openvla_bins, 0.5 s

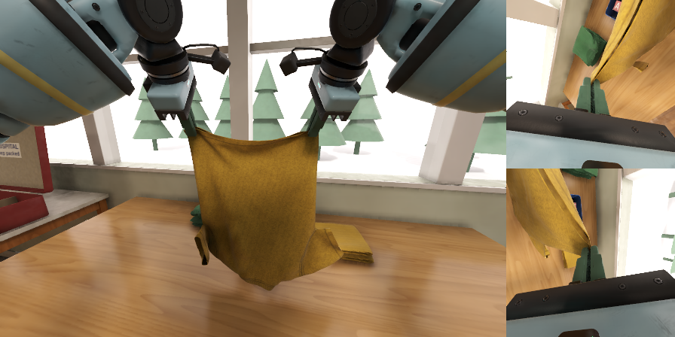R 139 -90 390, -3 55 84, -3 -84 55, 3. L -138 -88 376, -3 54 84, 3 84 -54, 3. Base. Head -3 15. Camera 473, 0 -97 -26

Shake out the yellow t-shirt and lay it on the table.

128 128 128 128 128 128 7 128 128 128 128 128 128 0 174 153 188 128 128
